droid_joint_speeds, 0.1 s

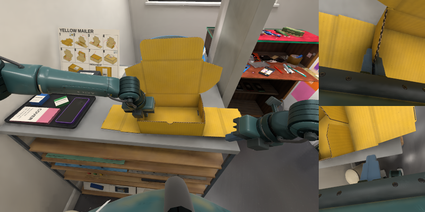R joints 93 71 -103 134 -110 55 -106, 393 -193 918, 37 33 -87, -2 -93 -36, 0. L joints 93 35 -109 105 -116 62 -100, 515 111 870, 41 -8 -91, -1 -100 8, 3. Torso joints 366. Base. Head 6 43. Camera 109 8 1300, 73 7 -68, 10 -100 0

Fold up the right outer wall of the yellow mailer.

[-0.54, 0.14, -0.14, 0.05, -1.28, -0.61, 0.68, 1.00, -0.01, 0.05, 0.01, 0.02, 0.01, -0.07, -0.02, 1.00, 0.001, 0.000, 0.000, 0.00, 0.00, 0.00]
